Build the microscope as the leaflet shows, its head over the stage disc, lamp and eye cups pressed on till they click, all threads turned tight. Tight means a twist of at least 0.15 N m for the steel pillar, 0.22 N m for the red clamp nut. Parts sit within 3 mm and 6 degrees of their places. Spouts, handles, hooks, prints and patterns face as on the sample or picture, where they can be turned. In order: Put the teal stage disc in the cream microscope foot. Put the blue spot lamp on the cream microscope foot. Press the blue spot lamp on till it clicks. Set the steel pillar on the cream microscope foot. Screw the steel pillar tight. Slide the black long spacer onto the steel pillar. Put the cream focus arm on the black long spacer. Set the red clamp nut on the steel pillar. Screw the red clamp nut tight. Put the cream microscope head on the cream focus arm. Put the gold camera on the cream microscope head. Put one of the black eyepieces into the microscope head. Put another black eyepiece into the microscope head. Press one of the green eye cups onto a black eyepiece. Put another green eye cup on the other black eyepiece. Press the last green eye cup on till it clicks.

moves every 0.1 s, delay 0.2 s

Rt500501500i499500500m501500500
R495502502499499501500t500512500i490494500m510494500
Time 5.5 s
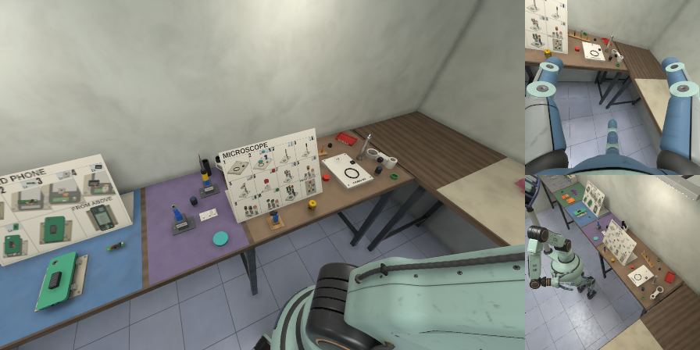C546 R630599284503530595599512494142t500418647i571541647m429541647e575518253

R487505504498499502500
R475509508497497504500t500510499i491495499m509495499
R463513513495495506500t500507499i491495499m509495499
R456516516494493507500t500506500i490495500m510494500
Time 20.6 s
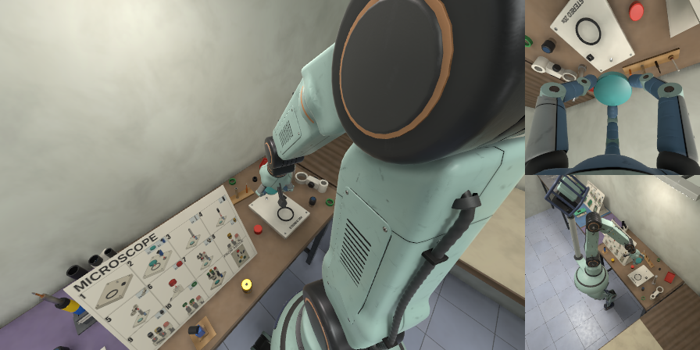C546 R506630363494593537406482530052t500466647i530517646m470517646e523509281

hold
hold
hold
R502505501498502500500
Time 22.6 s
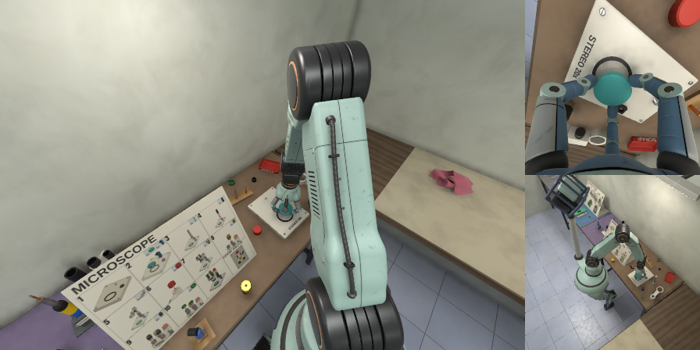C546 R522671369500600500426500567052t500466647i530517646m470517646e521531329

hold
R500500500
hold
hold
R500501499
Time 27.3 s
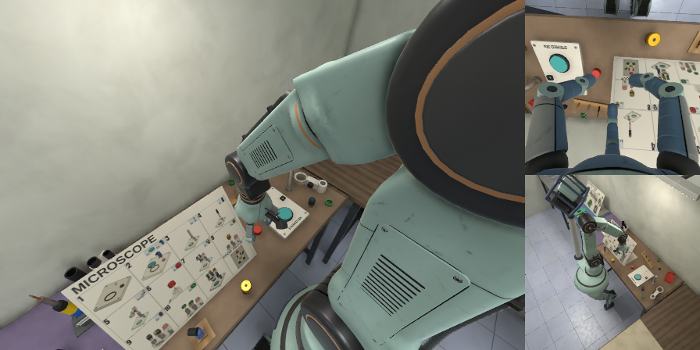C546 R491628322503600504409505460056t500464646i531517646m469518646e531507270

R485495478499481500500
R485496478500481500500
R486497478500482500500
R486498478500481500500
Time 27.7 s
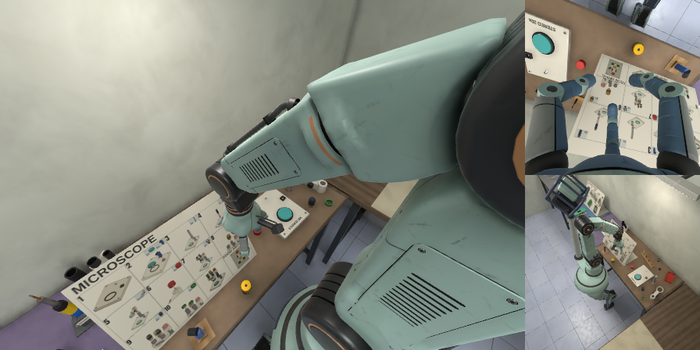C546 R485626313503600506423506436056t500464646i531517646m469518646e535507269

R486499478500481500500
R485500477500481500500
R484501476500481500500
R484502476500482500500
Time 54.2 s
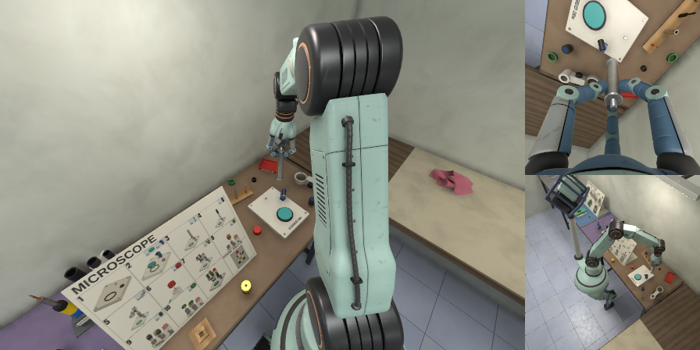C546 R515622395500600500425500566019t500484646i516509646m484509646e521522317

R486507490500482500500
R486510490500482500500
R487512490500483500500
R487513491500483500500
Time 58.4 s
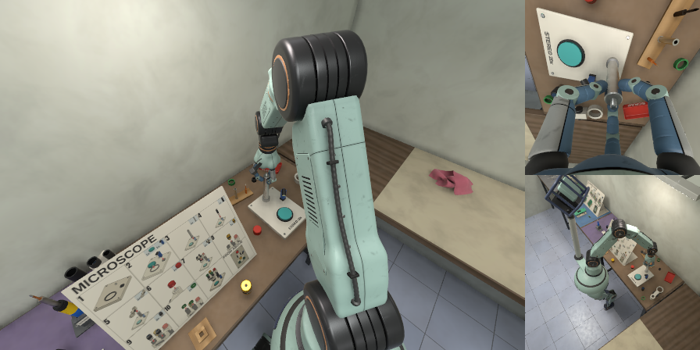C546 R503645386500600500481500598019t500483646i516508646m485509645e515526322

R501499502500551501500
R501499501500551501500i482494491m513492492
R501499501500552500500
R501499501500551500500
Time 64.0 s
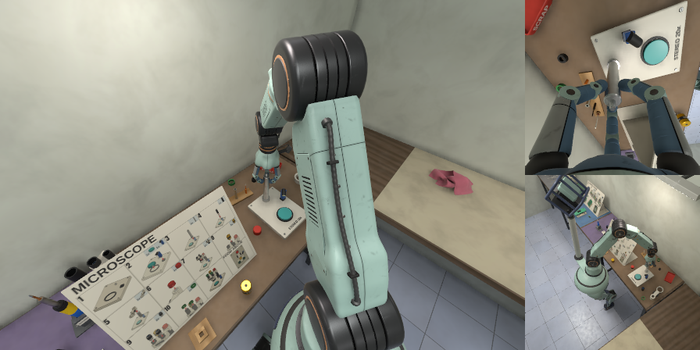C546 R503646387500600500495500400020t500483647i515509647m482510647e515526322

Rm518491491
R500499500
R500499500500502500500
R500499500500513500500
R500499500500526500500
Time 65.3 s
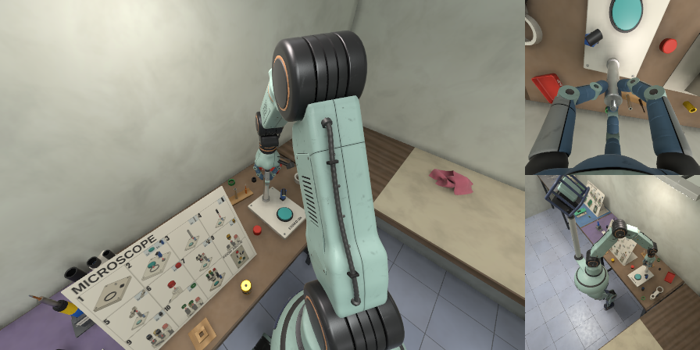C546 R503646386500600499405500470019t500484646i515508647m484510646e515526322

R500499501500552501500
R500499502500552500500
R500499502500551500500i481494490m515489491
R500499502500552500500
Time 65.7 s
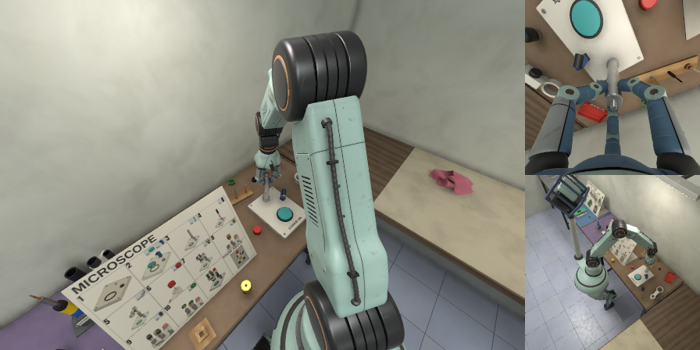C546 R503646386500600499411500545019t500484646i516508647m484510646e515526322

R501499502500552501500
R501499502500551501500
R501499502500552500500
R501499502500551500500i480495490m515490492
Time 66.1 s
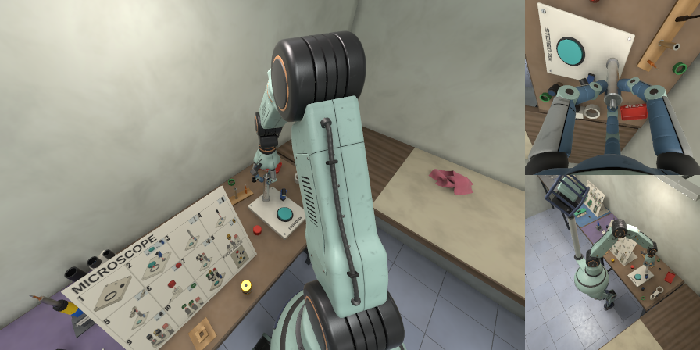C546 R503646386500600499467501594019t500484646i516508646m484509646e515526322

R502499502500551500500
R502499501500552500500
R502499501500552500500
R502499501500552500500
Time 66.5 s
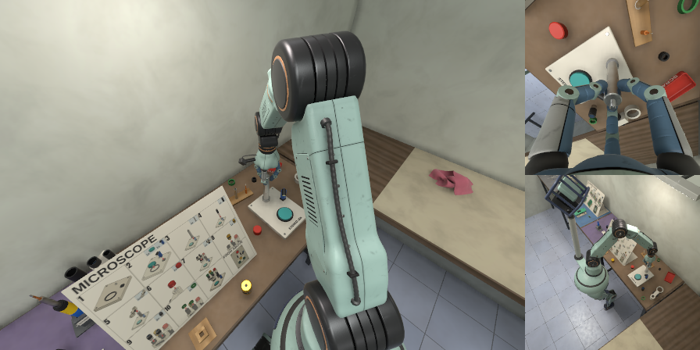C546 R503646386500600499550501587019t500483646i515508646m484509646e515527323

R502499501500552500500
R502499500500551500500
R503499500500551500500
R502499500500551500500
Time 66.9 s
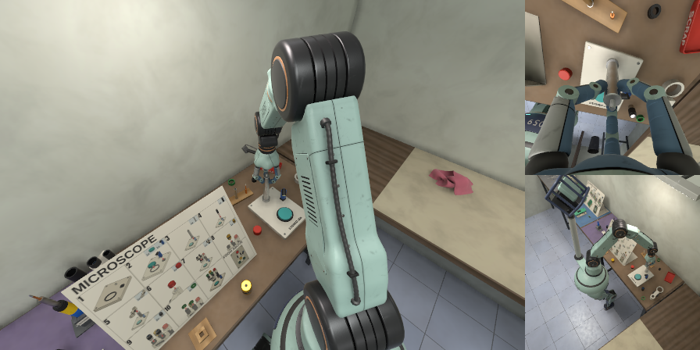C546 R503646387500600499593500536019t500483646i515508646m483508647e515527323

R502499500500552500500
R502499499500551500500
R502499499500551500500
R501499499500550500500
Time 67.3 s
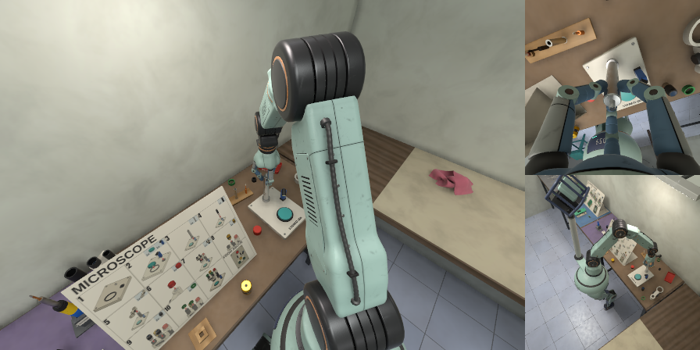C546 R503646387500600499592500461019t500483646i514508646m483508647e515527323

R501499499500543500500i482494491m517492491
R501499499500534500500t500510496i486496494m513494494
R501499499500519500500t500503498i495498498m505498498
Rt500499500i501500500m499500500
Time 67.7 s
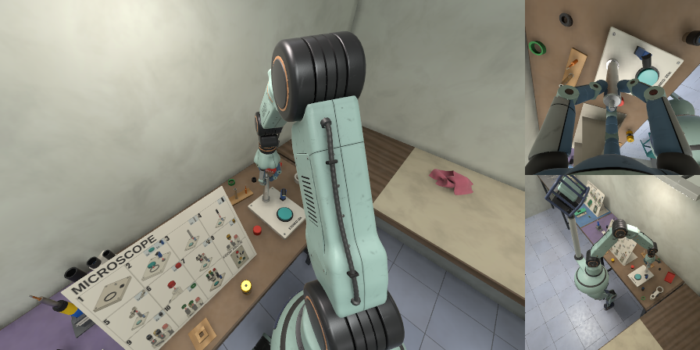C546 R503646387500600500547500412019t500483646i514508646m482508647e515527322

R500500500500500500500t500497500i503502500m497501500
R500500500500496500500t500496500i504503500m496502500
R500500500500486500500
R500500500500474500500i503502500m499501500
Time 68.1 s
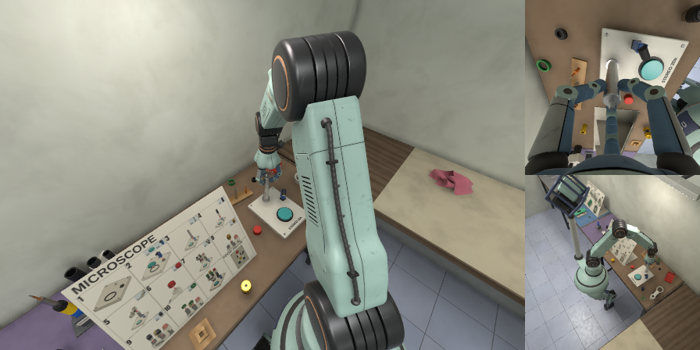C546 R503646387500600500540500408025t500480647i517510647m480509647e515527323

R500500500500462500500t500498500m501501500
R500500500501453500500t500499500
R500500500501449500500
R500500500500449499500m501501500
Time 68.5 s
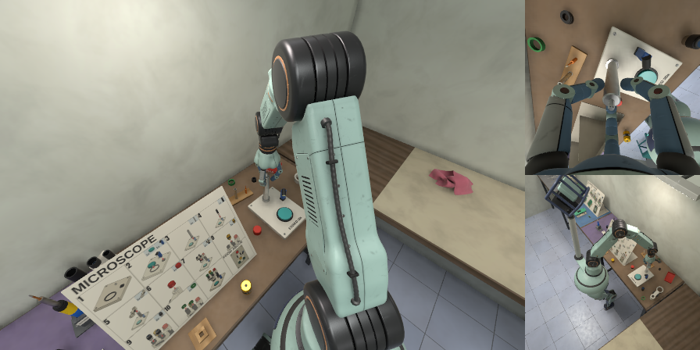C546 R503646387500600500581500441030t500477647i520511647m479511647e515526322

R500500500500448499500
R500500500500448500500
R500500500500448500500
R500500500500449500500
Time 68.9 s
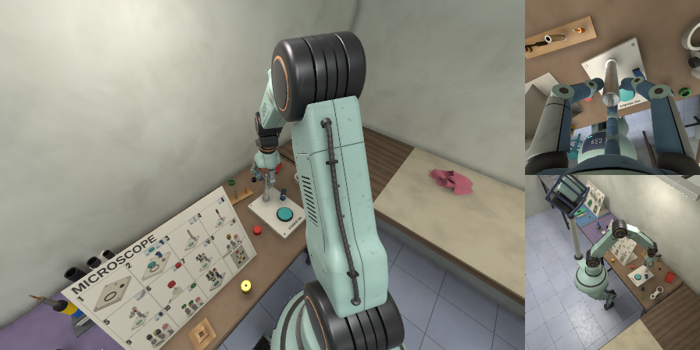C546 R503646387500600500600500504030t500477647i520512647m480512647e515526322

R500500500500449500500
R500500500501448500500
R500500500501448499500
R500499500500449499500
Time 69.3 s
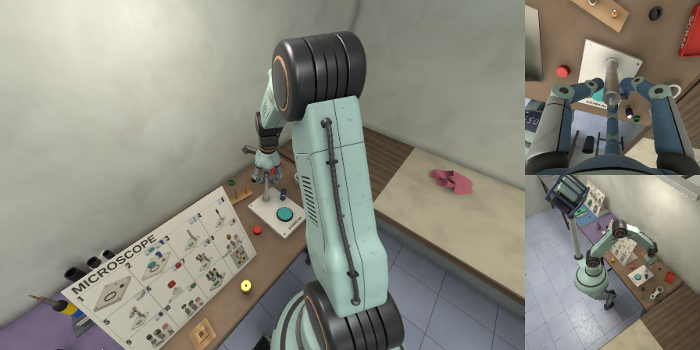C546 R503646387500600500562500579030t500477647i520512647m480512647e515526322

R500500500500449500500
R500500500500448500500
R500500500500449499500
R500500500500448499500
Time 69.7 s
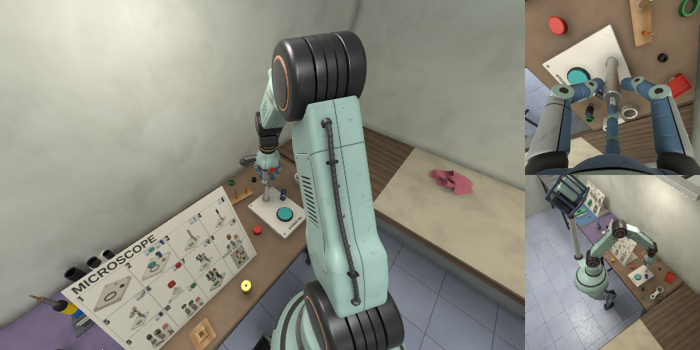C546 R503646387500600500499500600030t500477647i520512647m480512647e515526322

R500500500500448500500
R500500500500449500500
R500500500501449499500
R500500500501448499500
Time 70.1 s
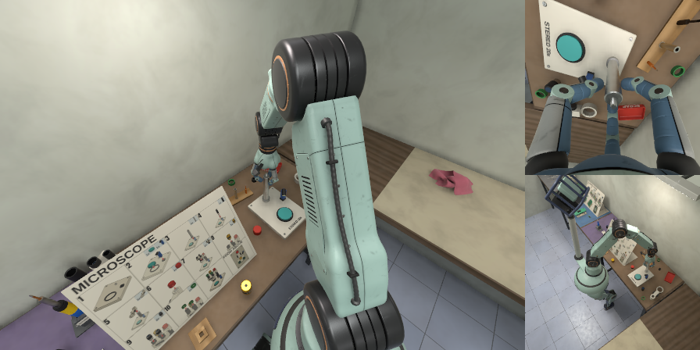C546 R503646387500600499423500564030t500477647i520512647m480512647e515526322

R500500500500448500500
R500500500500448500500
R500500500500448499500
R500500500500449499500
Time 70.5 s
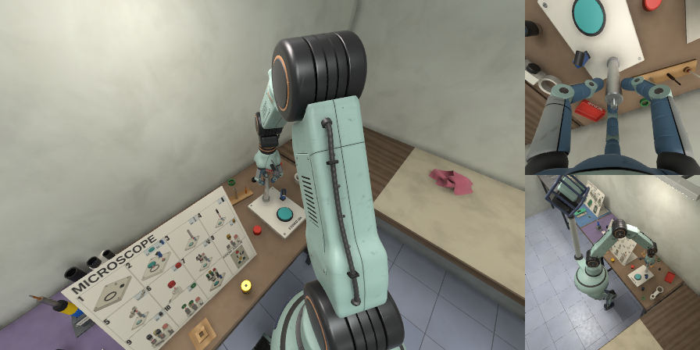C546 R503646387500600500400500493030t500477647i520512647m480512647e515526322

R500500500500449500500
R500500500500448500500
R500500500501449499500
R500500500501450499500t500505500i496497500m505497500
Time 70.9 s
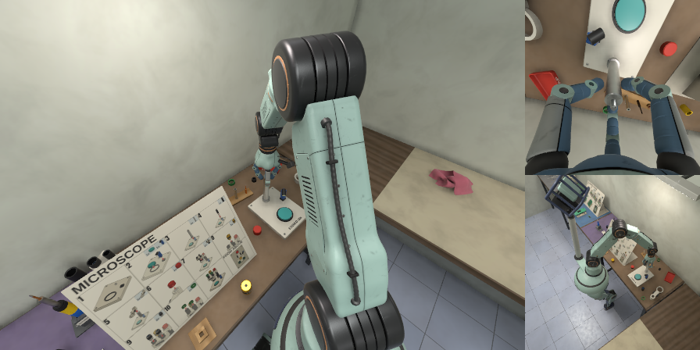C546 R503646387500600499434499425030t500477647i520512647m480512647e515526322

R500500500500457500500
R500500500500467500500t500505500i495497500m505497500
R500500500500482500500t500505500i495498500m501500499
Rt500501499i498499499m503499498
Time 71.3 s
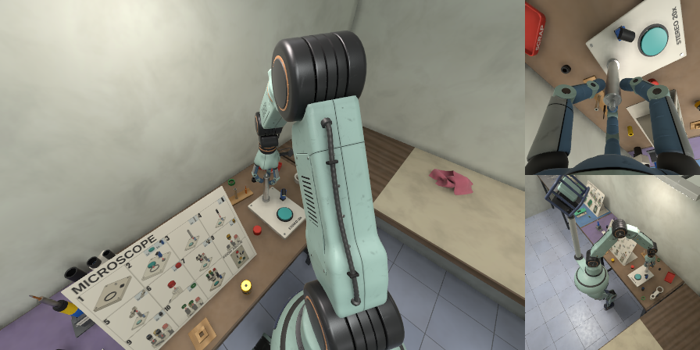C546 R503646387500600500491500400023t500481647i517509647m482510648e515526322

Rt500505497i493496496m510495495
R500500500500501500500t500509495i489493493m515492493
Ri489493494
hold
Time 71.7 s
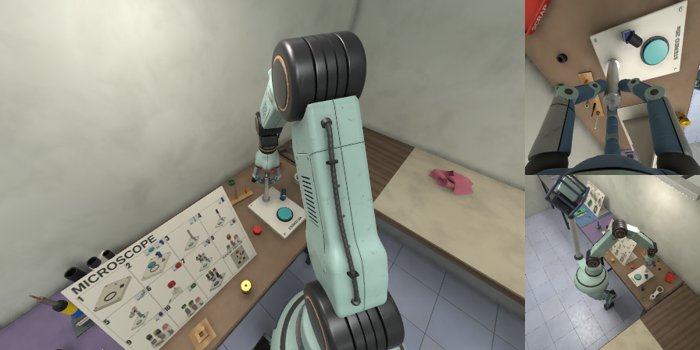C546 R503646387500600500495500400020t500482646i515509646m483509647e515526322

hold
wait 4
R501498500500513500500
R501499500500527500500
R500499500500539500500t500509496i488494494m514492493
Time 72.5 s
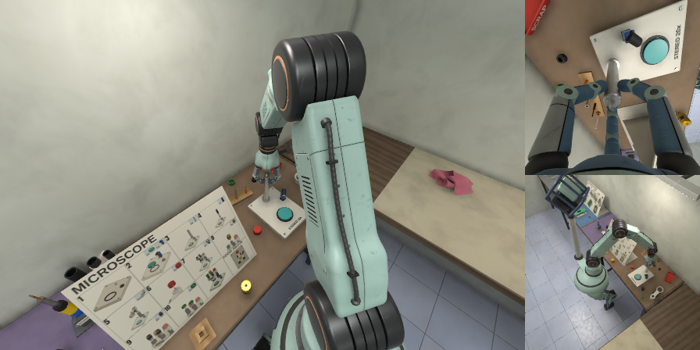C546 R503646387500600500488500401020t500483646i515508646m483510647e515526322

R500499500500547500500t500510495i486494492m515490492
R500499501500551501500t500509496i487495493m513491493
R500499501500552501500
R501499501500552500500t500510496i485494493m514490493
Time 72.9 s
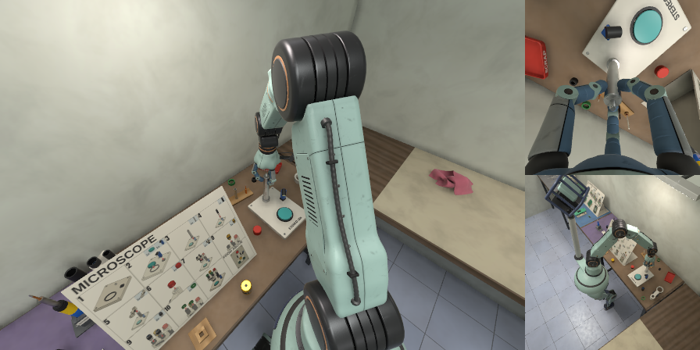C546 R503646387500600500423500436019t500483646i516508646m484510647e515526322

R500499501500552500500t500511495i483493491m515488491
R500499501500552501500t500511495i482492491m516487491
R500499501500551501500
R500499501500551500500
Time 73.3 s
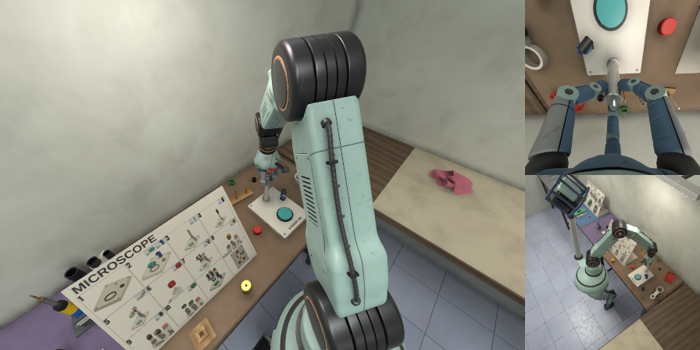C546 R503646387500600500400500508019t500484646i516508646m485510647e515526322

R500499501500551500500
R501499502500552501500i481493490m515488491
R501499502500552501500
R501499502500552501500
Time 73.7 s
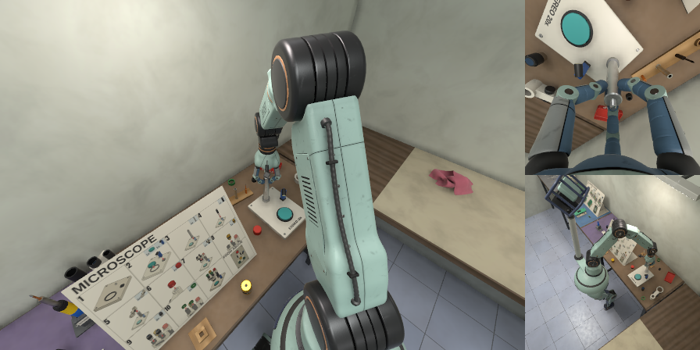C546 R503646386500600500427500568019t500483646i516508646m485510647e515526322

R501499502500551501500
R501499501500552500500
R501499501500552500500
R502499501500551501500
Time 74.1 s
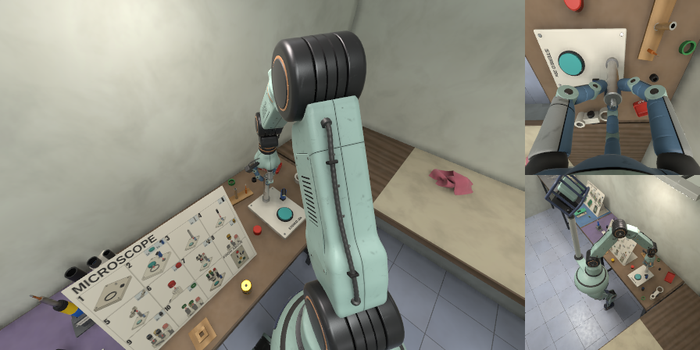C546 R503646386500600500495500600019t500483646i516507646m485509647e515526322

R502499501500552501500t500513494i481495490m514489491
R502499501500552500500
R502499501500551500500
R502499501500552500500
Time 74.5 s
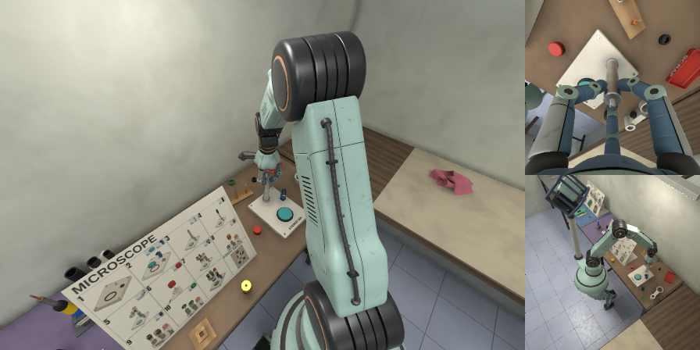C546 R503646387500600500573500569019t500482646i516507646m484508647e515527322

R502499501500552501500
R502499500500551501500
R502499500500551500500
R502499500500551500500
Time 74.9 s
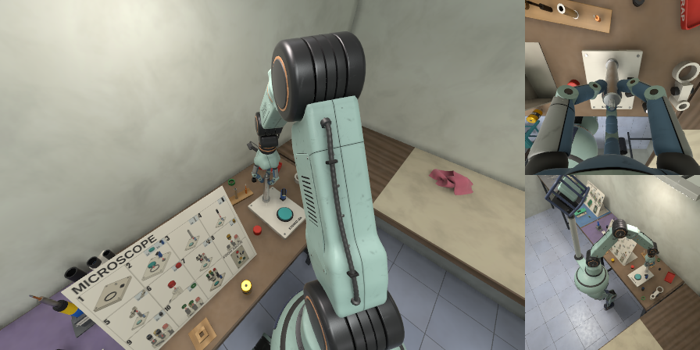C546 R503646387499600500600501508019t500482646i515508646m483507647e515527323

R501499500500552500500i484494492m517491491
R501499500500552500500
R501499500500550500500
R501499500500543500500
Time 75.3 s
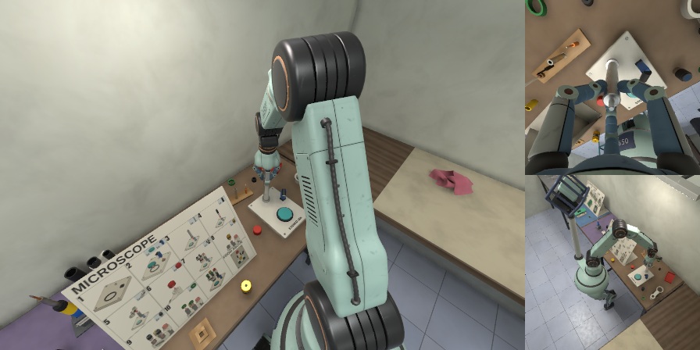C546 R503646387500600500571500430019t500483646i514508646m483508647e515527323

R501499500500534500500t500510496i488494494m514493494
R501499500500519500500t500503499i496498498m505497498
Rt500499500i501500500m499500500
R500499500500500500500t500497500i503502500m497501500
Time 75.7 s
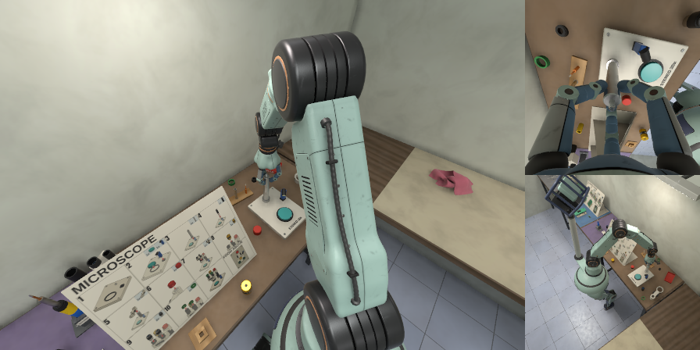C546 R503646387500600500538500408020t500482647i514509646m482508647e515527323

R500500500500496500500t500495500i504502500m496502500
R500500500500485500500
R500500500500473500500i503502500m499501499
R500500500500460500500i502501500m501501499
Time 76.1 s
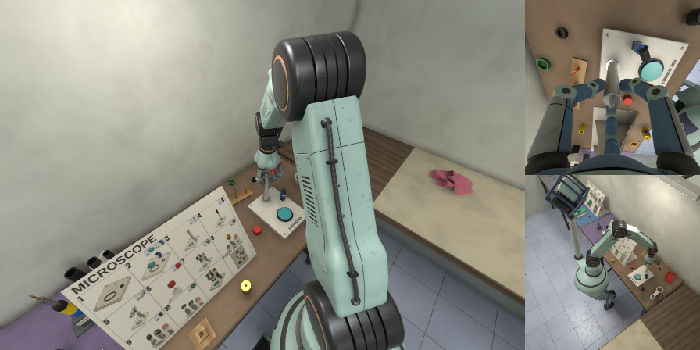C546 R503646387500600500551500414029t500477647i518511646m478510648e515526322

R500500500500450499500
R500500500500446499500m501501500
R500500500500445500500
R500500500500445500500
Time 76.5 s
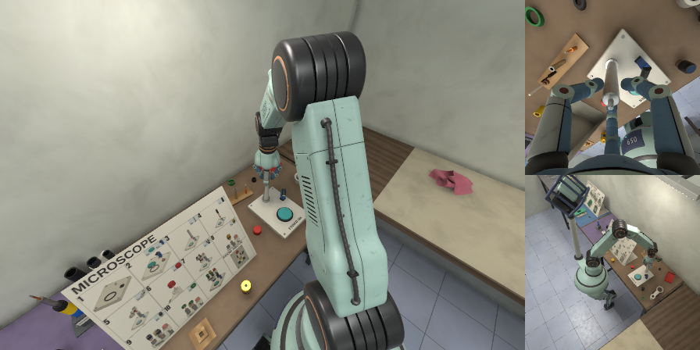C546 R503646387500600500592499461030t500477647i520512646m479511647e515527323

R500500499501445500500
R500500499501445500500
R500500500500446499500
R500500501500445499500
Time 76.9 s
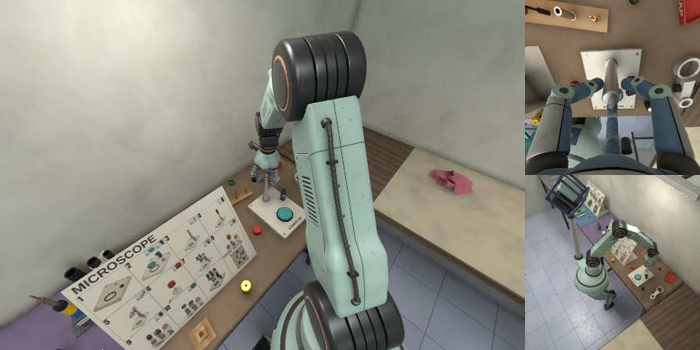C546 R503646387500600500591500541030t500477647i520512646m479511647e515526322

R500500501500445500500
R500500500500445500500
R500500500500445499500
R500500500500445499500
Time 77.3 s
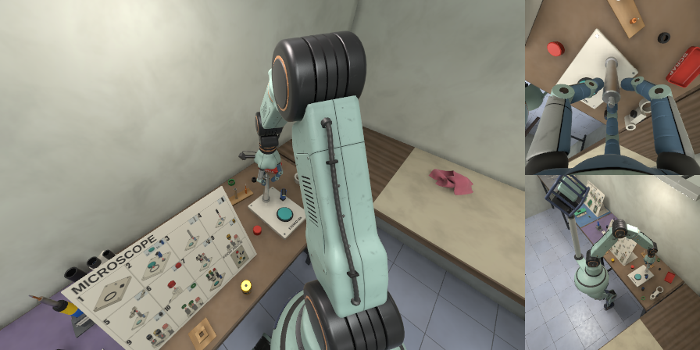C546 R503646387500600500533500594030t500477647i520512646m479511647e515526322

R500500500500446500500
R500500500500446500500
R500500500500447500500t500506500i496498500m505498500
R500500500500454499500
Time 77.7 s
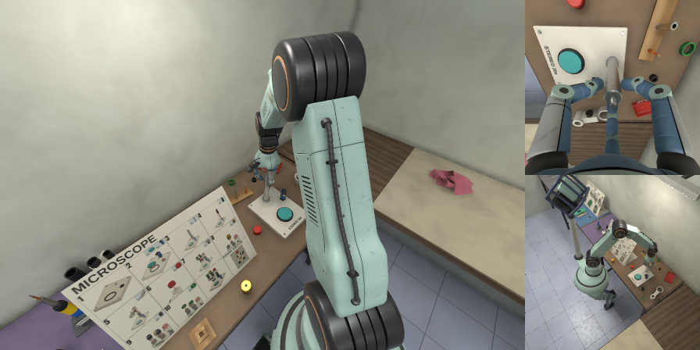C546 R503646387500600500446500584030t500477647i520511646m479511647e515527323

R500500500500465499500t500506500i496498500m505497500
R500500500500480500500t500501500i500499500m505497500
R500500500m505497499
R500500500500500500500t500505498i495496498m504498498
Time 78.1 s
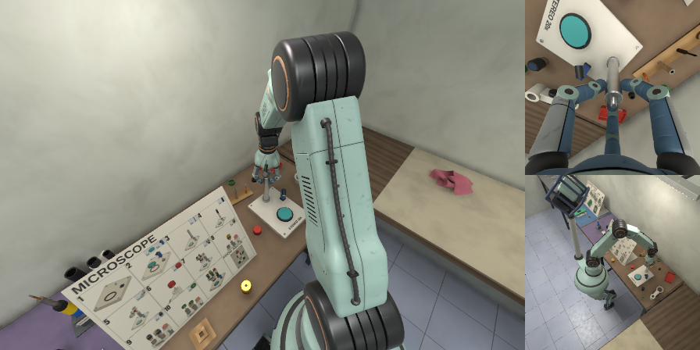C546 R503646387500600499416500553022t500481647i518512647m485509647e515527323

R500500500500502500500t500510496i489492495m509495495
Rt500512495i486491493m511494493
hold
Rt500510495m511494494
